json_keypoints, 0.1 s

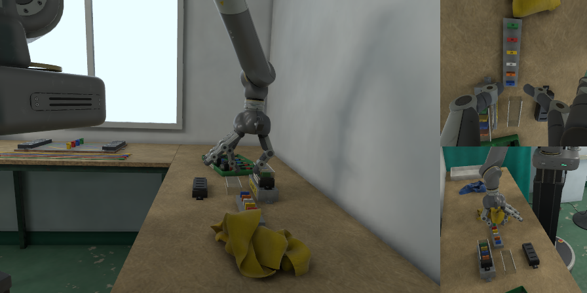R 588 -227 133, -3 6 -100, -43 90 6, 40, tips 0 -32 176, 30 125 157, 0 31 178, -30 125 157. Base. Camera -237 -450 338, 92 35 -17, 36 -93 3
{"arm": {"points": [591.8, -233.6, 252.5, 600.7, -253.8, 130.8, 575.4, -200.0, 134.6], "thumb": [0.0, -32.3, 175.9], "index": [30.3, 124.7, 156.9], "middle": [0.0, 30.6, 178.3], "ring": [-30.3, 124.7, 156.9]}, "base": [0.0, 0.0, 0.000]}

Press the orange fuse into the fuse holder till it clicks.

{"arm": {"points": [592.5, -235.0, 228.4, 602.3, -255.7, 106.8, 576.8, -201.8, 110.3], "index": [30.3, 124.6, 157.0], "middle": [0.0, 30.4, 178.4], "ring": [-30.3, 124.6, 157.0]}, "base": [-0.2, 0.0, 0.000]}
